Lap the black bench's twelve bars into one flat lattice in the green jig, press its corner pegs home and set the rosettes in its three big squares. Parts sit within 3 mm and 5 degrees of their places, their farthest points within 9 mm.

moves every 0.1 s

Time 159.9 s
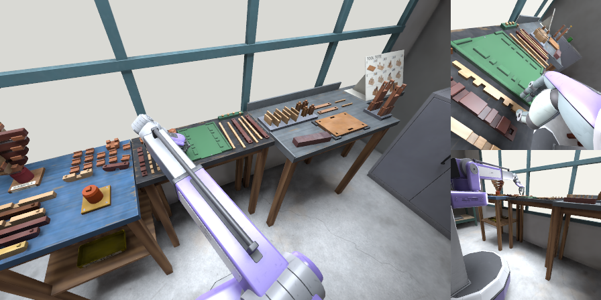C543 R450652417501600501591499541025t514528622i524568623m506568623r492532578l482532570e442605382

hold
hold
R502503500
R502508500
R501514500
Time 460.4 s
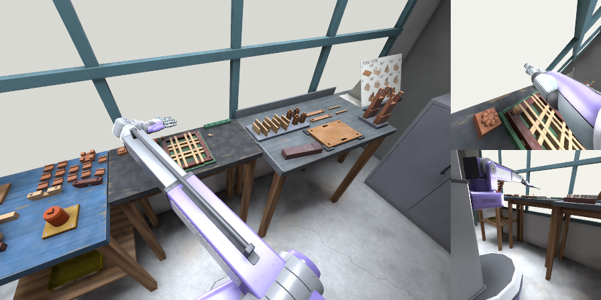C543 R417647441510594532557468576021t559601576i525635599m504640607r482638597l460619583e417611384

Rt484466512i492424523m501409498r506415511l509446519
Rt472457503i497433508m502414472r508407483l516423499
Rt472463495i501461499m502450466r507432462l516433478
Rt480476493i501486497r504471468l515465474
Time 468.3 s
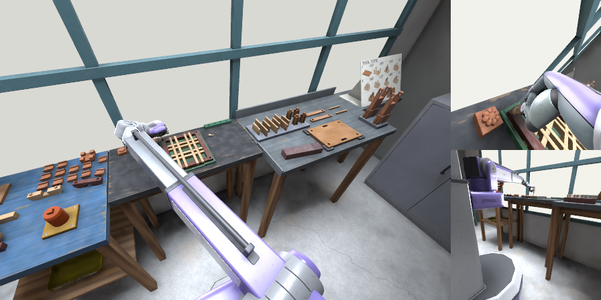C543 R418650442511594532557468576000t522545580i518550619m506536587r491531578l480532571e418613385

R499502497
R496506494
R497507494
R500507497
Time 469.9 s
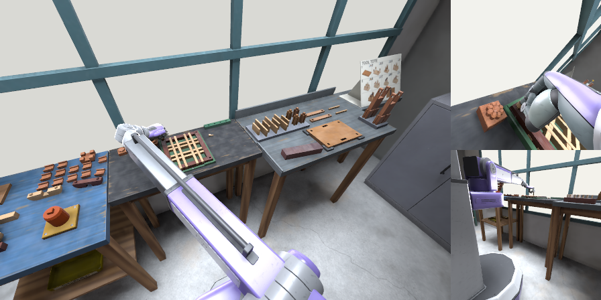C543 R420656437511594532558467575000t522545580i517553620m506536587r491531578l480532571e419619381

R500507501i501494498
R501507502
Ri500496499
Ri501494498
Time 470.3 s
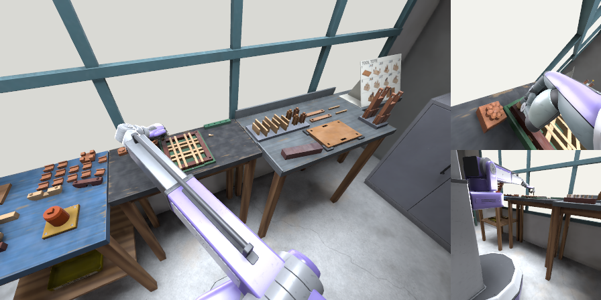C543 R420656438511594532558467575000t522545580i517552620m506536587r491531578l480532571e419619381

Ri501493498
hold
Ri501492497
hold
Ri501492497
R499507501
R498507502
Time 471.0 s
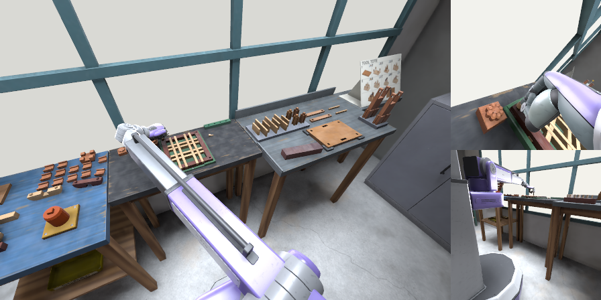C543 R420656438512594532558467575000t522545580i517551620m506536587r491531578l480532571e419619381

R498508502
R497508502i502491497
R496508501499499501500
Ri502490496
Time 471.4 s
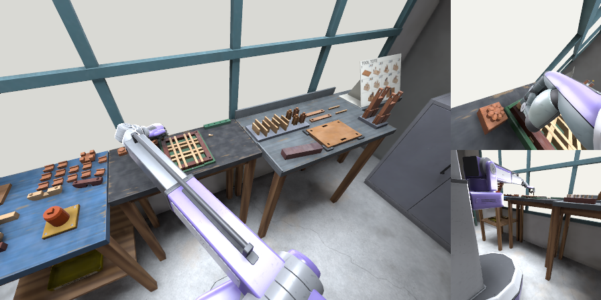C543 R419656438511594532558467575000t522545580i518551620m506536587r491531578l480532571e418619382

hold
hold
hold
R498508499
R498508498i501489496
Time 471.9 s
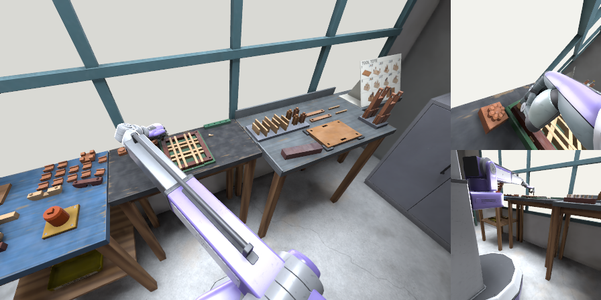C543 R419656438511594533557467575000t522545580i518553620m506536587r491531578l480532571e418619381

R497509498
R498511498
R498512497i502487495
R498514497i502486495
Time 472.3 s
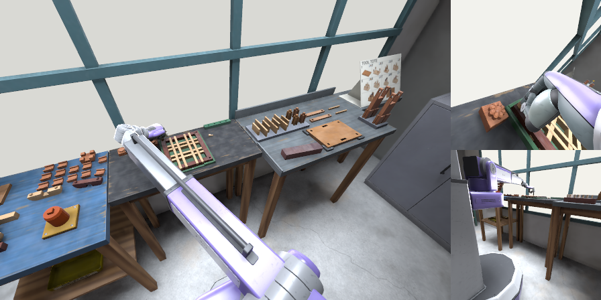C543 R419656438511594533557467575000t522545580i517554620m506536587r491531578l480532571e418620381

hold
hold
Ri503486494
hold
hold
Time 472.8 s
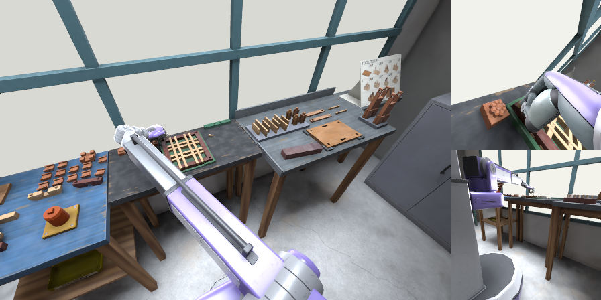C543 R419657437511594533557467575000t522545580i518548619m506536587r491531578l480532571e418620380

R498498500i502489495
R498486500497499501500
R500477501492495501500
R504476502486490502500i499502501
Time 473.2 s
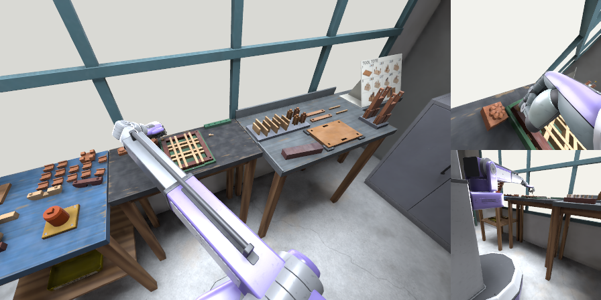C543 R416650441510596528555471578000t522545580i520541616m506536587r491531578l480532571e417612385

R505483502482486503500i499505502
R504492502481485505500i499505502
R503498501484488504500i499503501
R503498501489491503500i499503501
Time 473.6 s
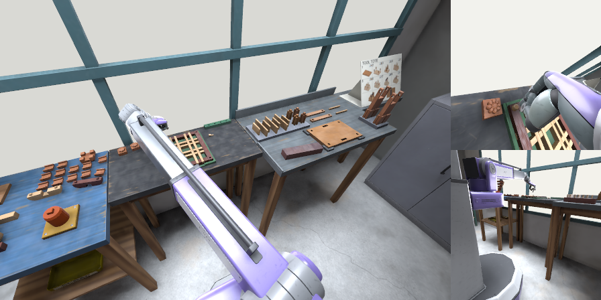C543 R416647441502600505540495592000t522545580i519546618m506536587r491531578l480532571e424601392

R502498500494495502500
hold
hold
Ri500499500
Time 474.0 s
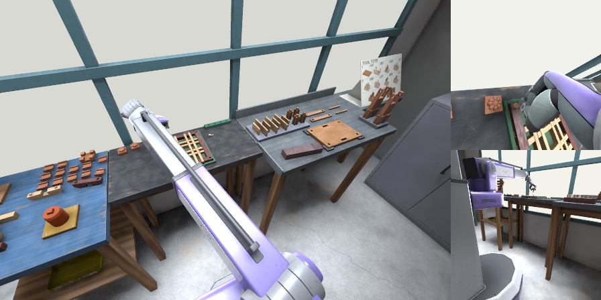C543 R417646441500600500536500593000t522545580i518548619m506536587r491531578l480532571e426599394

hold
Rt499500502i499502501
Rt498496516i498514504
Rt496479535i497535504l501500500
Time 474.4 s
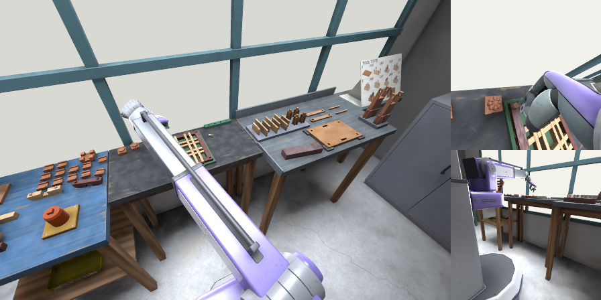C543 R416646441500600500536500593000t521544589i517556621m506536587r491531578l480532571e426599394

Rt495458539i498545501
Rt495449526i500540496l502500500
hold
Rt499482501
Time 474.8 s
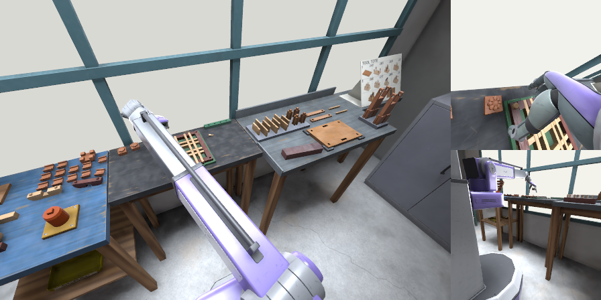C543 R416646441500600500536500593056t516497623i516600620m506536587r491531578l481532571e426599394

Rt500493499i500504499
hold
Rt500503499i500496501
Rt500507500i500493502
R502499500t499510500i499490503
Rt499511500
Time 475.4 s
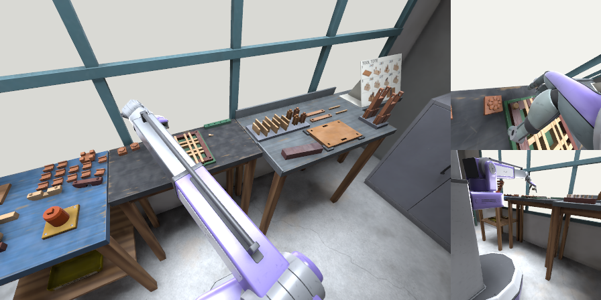C543 R417646441500600500536500593054t515497622i516597621m506536587r491531578l481532571e426599394

Rt500511500i500493502
Rt500511500i500493501
Rt500510500i500491501
Rt500508500i500490501
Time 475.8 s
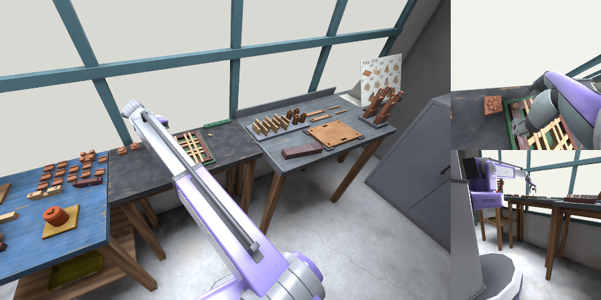C543 R417646441500600500536500593039t515509622i515588622m506536587r491531578l481532571e426599394

Rt500506500i500491501
Rt500504500i500490500
Rt500504500i500489500
Rt500505500i500492500
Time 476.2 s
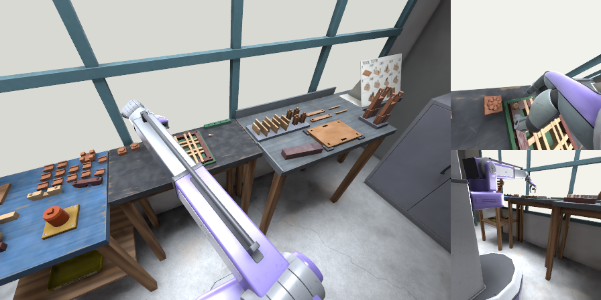C543 R417646441500600500536500593024t515517622i515575623m506536587r491531578l481532571e426599394

Rt500506500i500494500
Rt500507500i500495500
Rt500507500
Rt500504500
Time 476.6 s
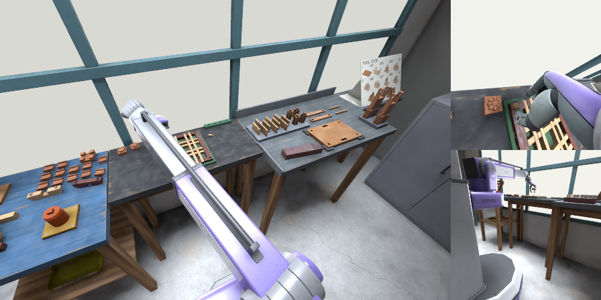C543 R417646441500600500536500593013t515524622i515568623m506536587r491531578l481532571e426599394

Rt500501500
Rt500504498i500495499m500500499r500500499l501500499
Rt500502500i499500500r500500499l501501500
Rt500502500i500501500r500500499
Rr500500501
Rm500500501
hold
R501499499r500500499
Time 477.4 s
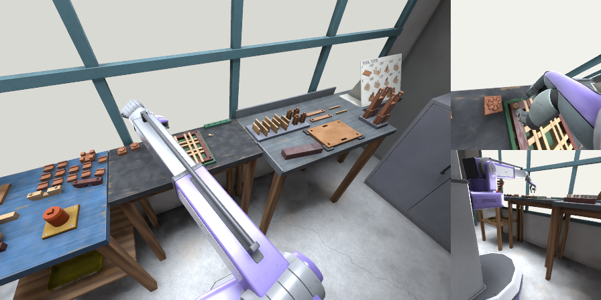C543 R417646441500600500536500593008t515528622i515567623m506536587r491531579l482533571e426599394

R501503500r500500499
R502508502
R503514503
R502517502
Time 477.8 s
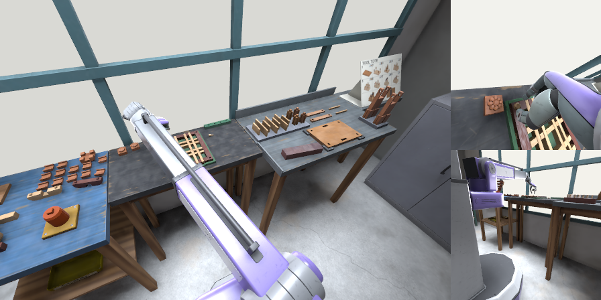C543 R417650442500600500536500593008t515528622i515567623m506536587r491531578l482533571e427602395

R502515501
R501511500
R502506499
hold
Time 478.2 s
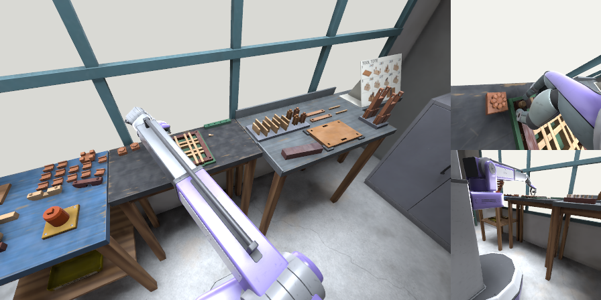C543 R417656442500600500536500593008t515528622i515567623m506536587r491531578l482533571e427607395

hold
Rt500502500i500501500
Rt500505500i500498500
hold
Rt500504500
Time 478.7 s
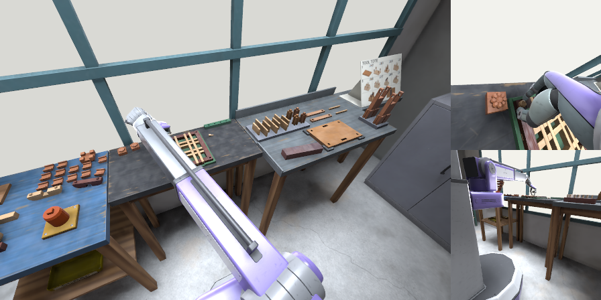C543 R417655442500600500536500593003t515533622i515565623m506536587r491531578l482533571e427607395

Rt500504500i500497500
Rt500504500i501496499
Rt500504500i501495499
Rt500504500i500502500
Rt500502499i500501500m500500499
Rt500506497i500495499m500499497r500499497l501499498
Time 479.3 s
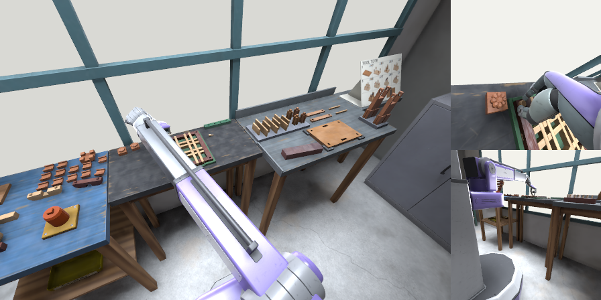C543 R417655442500600500536500593000t515537622i516564622m506536586r491531578l482532570e427607395

R501499500t501510495i501490498m500498496r500499496l501499496
Rm500498496r500499496l502499496
Rm500498496r500499496l502499496
Rm500498496r500499496l502500496
Rm500499496r500499496l501499496
Rt501508497m500499496r500499496l501499496
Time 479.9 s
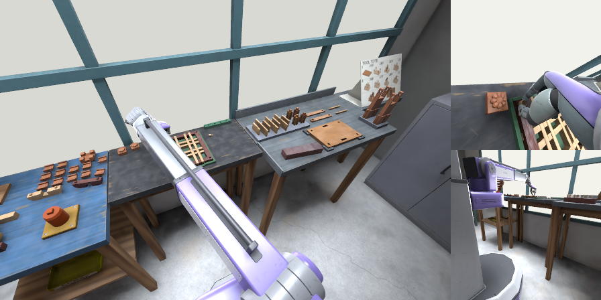C543 R417656442500600500536500593000t515538621i516563622m507533580r492530572l483531563e427607395

Rm500499496r500499496l501499496
Rm500499496r500499496
Rm500499496r500499496l500500498
Rm500499496r500499496l500501498
R501497499
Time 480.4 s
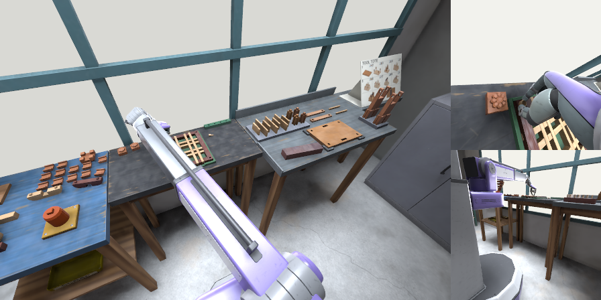C543 R417656442500600500536500593000t515537621i516563622m507532574r492528567l483530558e427607395

Rm500500497r500500497l500501499
hold
hold
R501497500i501491498m500500498r500501498
R501496500
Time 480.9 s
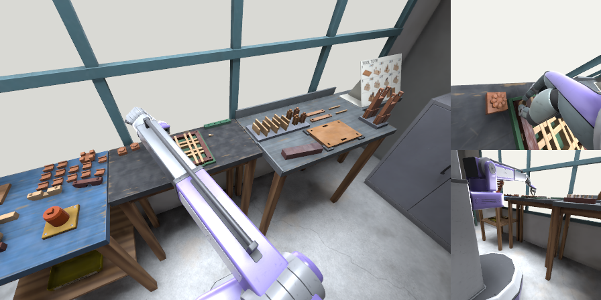C543 R417655442500600500536500593000t515537621i516563622m507532572r492528565l483531557e427607395

hold
hold
hold
R501497499
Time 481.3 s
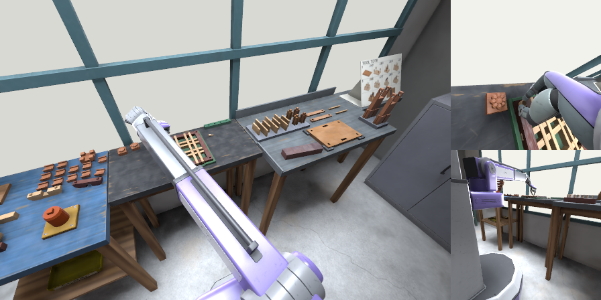C543 R417655442500600500536500593000t515537621i516563622m507532570r492529564l483531557e427606395

R501496499
R501496499
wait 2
R501498500
hold
R501499500
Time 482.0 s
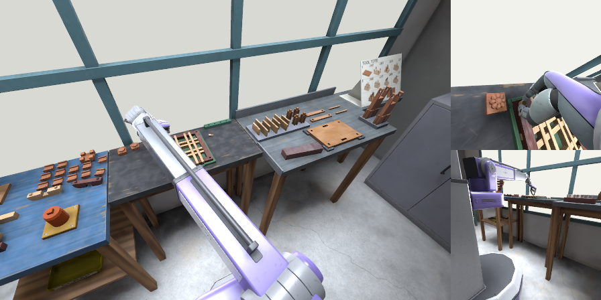C543 R417654442500600500536500593000t515537621i516563622m507532570r492529564l483531557e427606395

R501500499
R501501499
R501502500
R501503500
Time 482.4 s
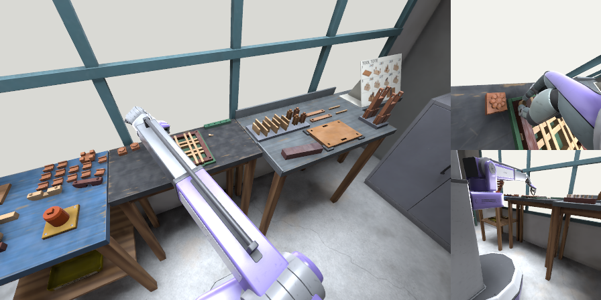C543 R417655442500600500536500593000t515537621i516563622m507532570r492529564l483531557e427607395

R501502499
R501501499
hold
hold
R501498500t501506498i501493499
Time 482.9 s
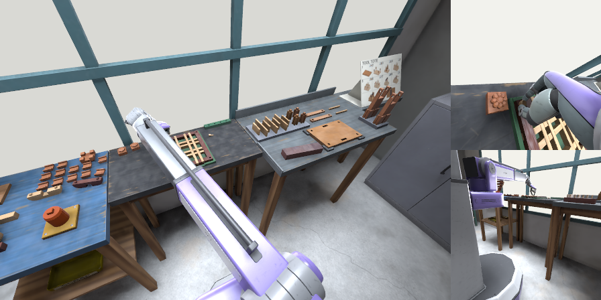C543 R417656442500600500536500593000t515537621i516563622m507532570r492529564l483531557e427607395

R501497500t500502500i500498500
Rt500499500i500501500r500500501
R502498499r500500501
Rt500499499i500501500r500500499
Ri500501500r500500499
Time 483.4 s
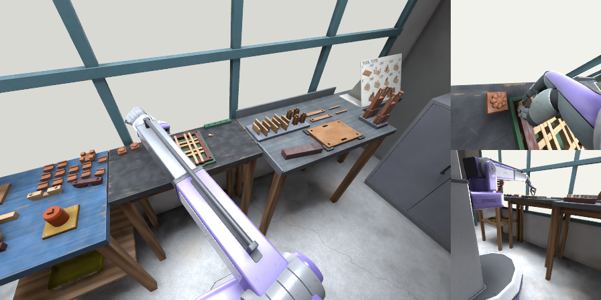C543 R417655442500600500536500593000t515535621i516564623m507532570r492529565l483531557e427607395

Rt500497500i500503500
Rt500493501i500507500m500500503r500500503l500500503
Rt500491501i500507500m500501507r499501507l500499506
Rt500492501m500500509r499501505l500501509
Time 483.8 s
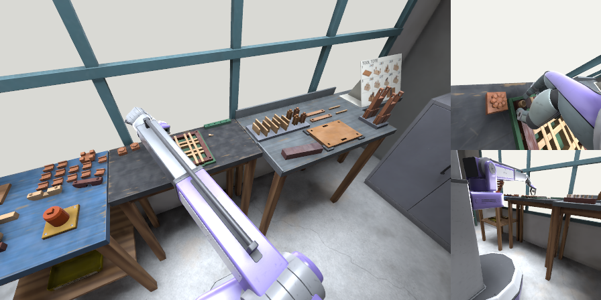C543 R417655442500600500536500593006t515530622i516570623m507532573r492529568l483531560e427607395

R501495500i499502500m500503510l500500505
R501487500i499500500r500501503l500501503
R507480501500499500500i499499500m500503506r500501503l500500502
R526481506500496500500r500501503l500501502
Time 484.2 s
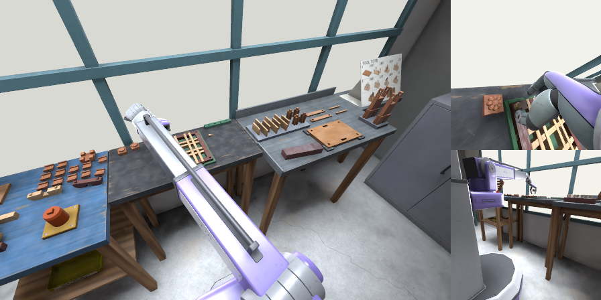C543 R418651442500600500535500594013t515525622i515572623m507535583r492530573l482531565e427603395

R547486511501492501500t500503500i500501500m499501504r500501504l500501506
R561492515501489501500i500498500
R566496516500488500500l500501504
R567499517500488500500
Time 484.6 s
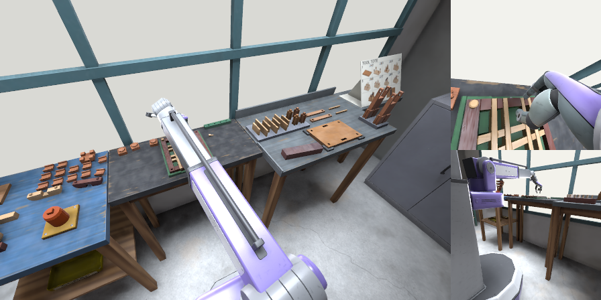C543 R442648448500600500520500598010t515528622i515570623m506536587r492531578l482532570e450601398

R569499517500488500500i500497500
R569499517500488500500t500504499
R566499516500488500500t500499500i500502500
R564499515501488500500t500499500i500499500
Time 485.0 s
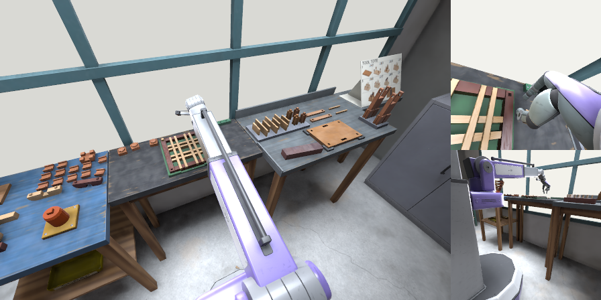C543 R466648455500600499505501600007t515530622i515568623m506536587r492531578l482532570e478601404

R556500513501490500500t501506498i501493499m500500499r500500499l501500500
R540504509500493500500t501515495i502485497m501498496r500499496l501499497
R523507505500496499500t500499500i500501500m500501500r499500500l500500501
R510505502m500501501
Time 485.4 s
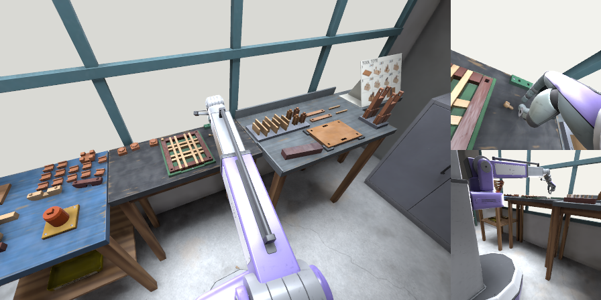C543 R483650459500600500494500600000t516538619i516559621m506535585r492531576l482532568e495602407

hold
hold
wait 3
R500500499
hold
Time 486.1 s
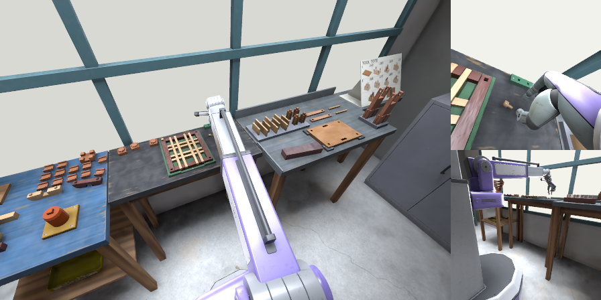C543 R484650459500600500494500600009t515528621i515567623m506537587r491532578l481532571e496603407

hold
hold
R497499499500500496500
R494499499501500490500
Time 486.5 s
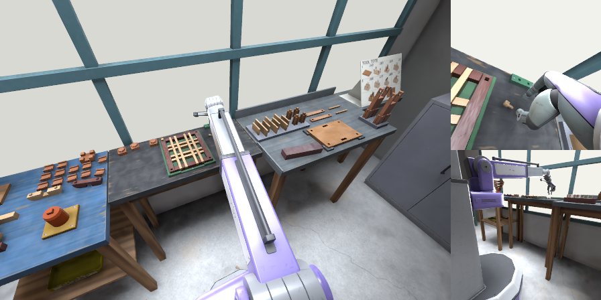C543 R484650459502600500494500600009t515528621i515567623m506537587r491532578l481532571e494603407

R489499498502500483500
R486499497502499477500
R483500497502499473500
R482501497502499471500
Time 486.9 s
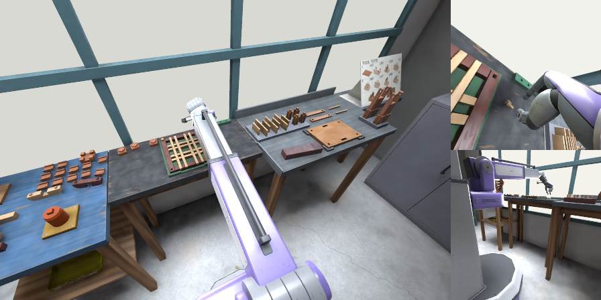C543 R479651458536593503493500600009t515528621i515567623m506537587r491532578l481532571e478604406

R482504497502500471500
R484509497502500473500
R489515498502499480500
R494517498501499488500
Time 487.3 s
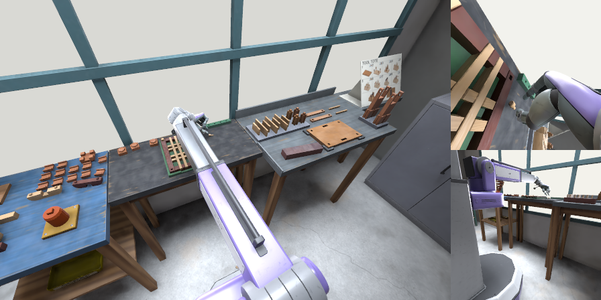C543 R474654458563578505492500600009t515528621i515567623m506537587r491532578l481532571e460613405

R498512499500500495500
hold
R501500499500500500500
hold
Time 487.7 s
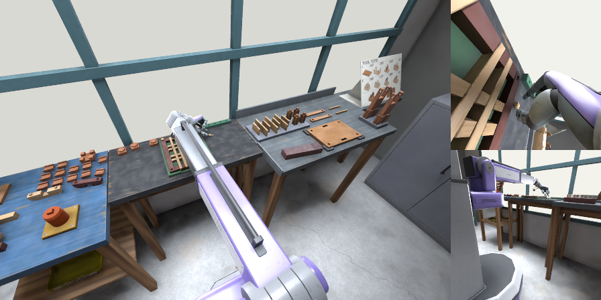C543 R473657457567574505492500600009t515528621i515567623m506537587r491532578l481532571e457617405

hold
R503502501
R505506501
R507509502
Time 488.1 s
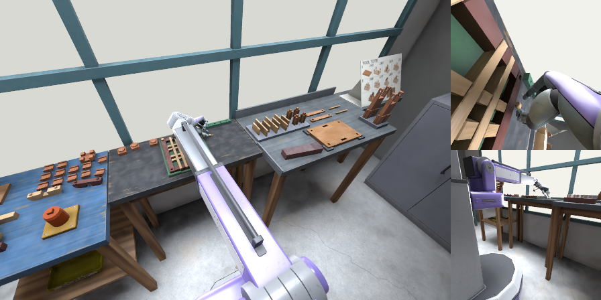C543 R474659458567574505492500600009t515528621i515567623m506537587r491532578l481532571e458619405

R509510501
R509509501
R508507500
hold
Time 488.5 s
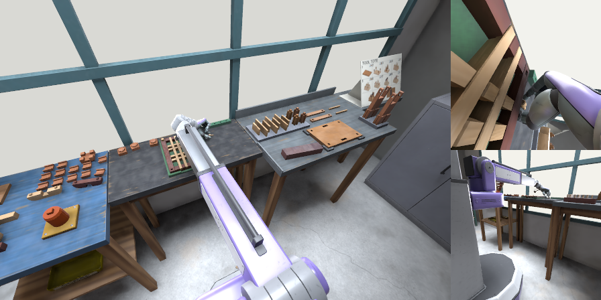C543 R477663458567574505492500600008t515528621i515567623m506537587r491532578l481532571e461622406

R502500499
Rt501501500i500501500
Rt501504501i500498500
Ri500498500
hold
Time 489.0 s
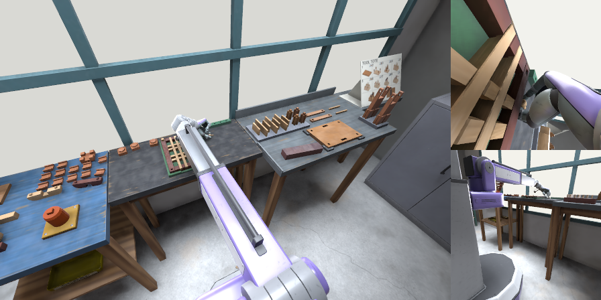C543 R477663458567574505492500600005t514531622i515566623m506537587r491532578l481532571e461622406

Rt501505500i500496500
R501500500t501506499i501495499
Ri501495499
Rt501505500
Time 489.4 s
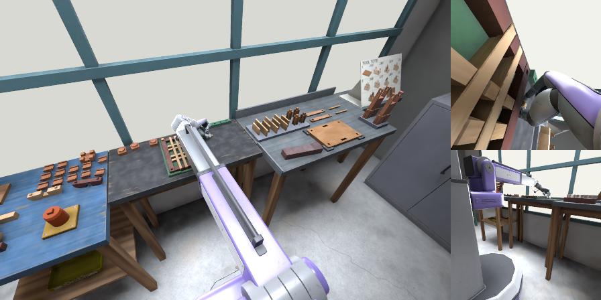C543 R477663458567574505492500600000t513534622i516562622m506537587r491532578l481532571e461622406

Rt502504498i500501500l501500500
Rt503511495i501493498m500498497r501499496l501500497
Rt504518492i502484496m500498496l502499496
Rt503511496i502487497m500498496r500499496
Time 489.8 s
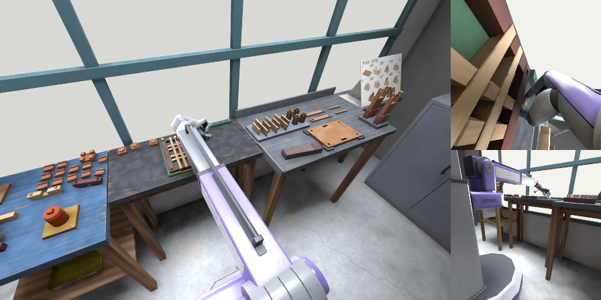C543 R477663458567574505492500600000t514537621i516562622m506535584r492531575l482531567e461622406

Rt501504499i501493499m500498496r500499496l502500496
Rm501498496r500499496l502500496
Rm501499496r500499496
Rm500499496r500499496l501499496
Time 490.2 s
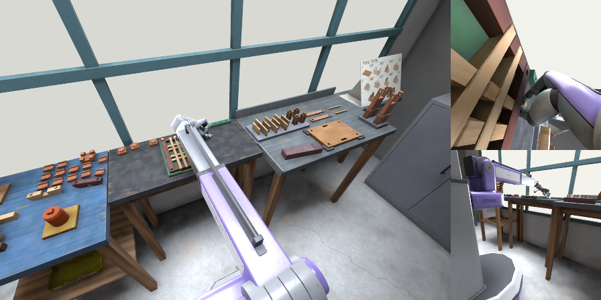C543 R477663459567574505492500600000t514536621i516562622m507533579r492530572l484531563e461622406

Rm500499496r500499496l500499496
Rm500499496r500499496
R501495499m500499496r500499496l500500498
R501488499m500499496r500499496l500501498
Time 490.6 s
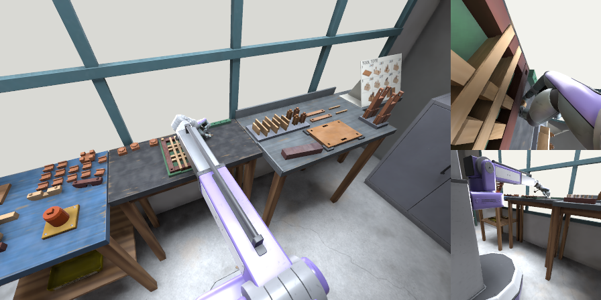C543 R477662458567574505492500600000t514535621i516561622m507532574r492528568l483530559e461622406

R501478499t501510497i501491498r500500496
R501468499m500500497
R501465497503502501500
R502469492509506503500t502511497m500501498r500501497l501500500
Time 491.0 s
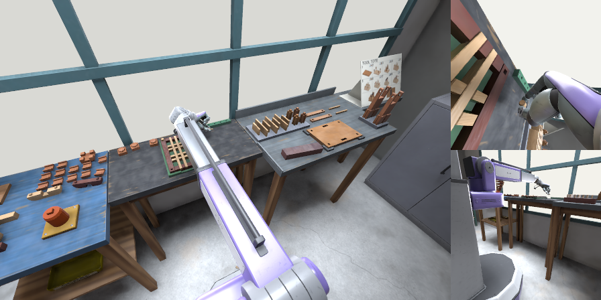C543 R477650458566575506494497600000t514535622i516560622m507532571r492528565l483531557e461613405

R502477488514509505500
R503489486516510506500t502512497i501491498
R503496485516511506500t502514495i502489497
R503499485516511507500t502511496i501492498
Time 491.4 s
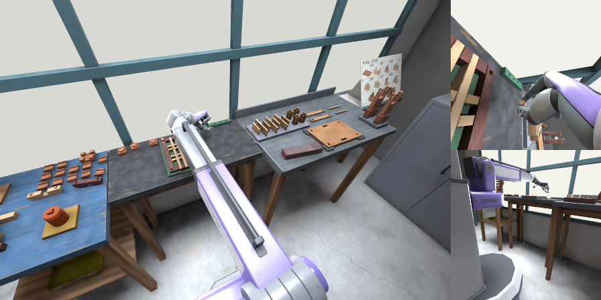C543 R478646453560578514510475596000t514536622i516561622m507532570r492529564l483531556e460612397

R503499485516511507500
R503499485516511508500t502510497
R503499485516511508500t502509497
R503499485516512509500
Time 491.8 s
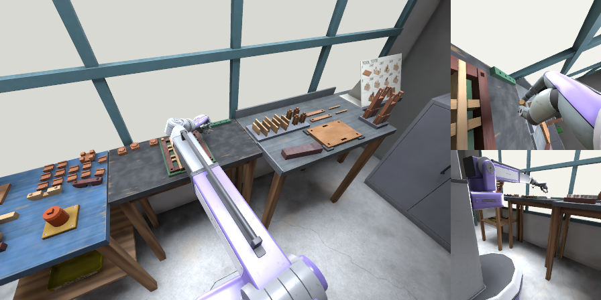C543 R479646447554581524528456586000t514536622i516562622m507532570r492529564l483531556e460616389

R503499485515512509500
R503499485515512510500
R503499485514512510500
R503499485514511510500
